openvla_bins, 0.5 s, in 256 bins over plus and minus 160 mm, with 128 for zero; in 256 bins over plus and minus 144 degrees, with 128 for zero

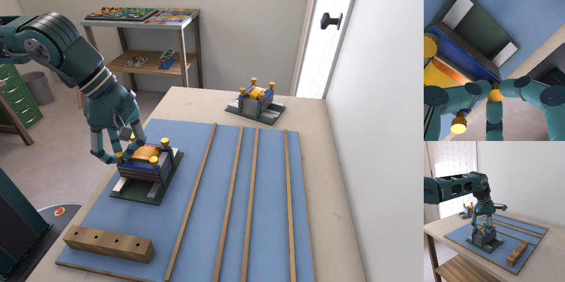R -199 27 531, -10 76 64, -99 -7 -8, 12, tips 0 -13 151, 13 7 151, -12 7 151. Base. Camera 455, -3 -77 -64

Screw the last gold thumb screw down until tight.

128 128 128 128 128 128 42 128 106 137 152 142 141 104 143 142 128 128 128
